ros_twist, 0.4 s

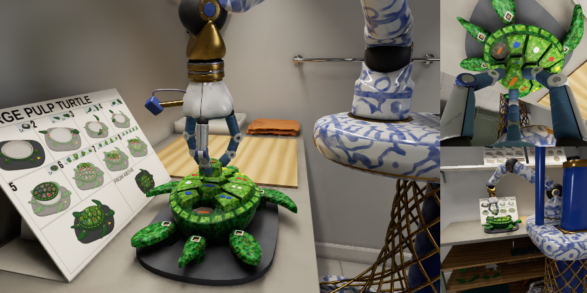R 436 394 963, 0 -9 -100, 4 -100 9, 31, tips 0 -24 146, 20 12 146, -20 12 146. Base. Camera 301 887 1149, 22 -93 -29, -97 -23 -1

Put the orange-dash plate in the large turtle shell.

twist: {linear: {x: 0.010, y: 0.060, z: -0.059}, angular: {x: 0.01, y: 0.01, z: -0.09}}
gripper: {position: 0.016}
thumb: {thumb_x: 0.000, thumb_y: 0.000, thumb_z: 0.000}
index: {index_x: 0.000, index_y: 0.000, index_z: 0.000}
middle: {middle_x: 0.000, middle_y: 0.000, middle_z: 0.000}
cmd_vel: {linear: {x: 0.000, y: 0.000}, angular: {z: 0.000}}
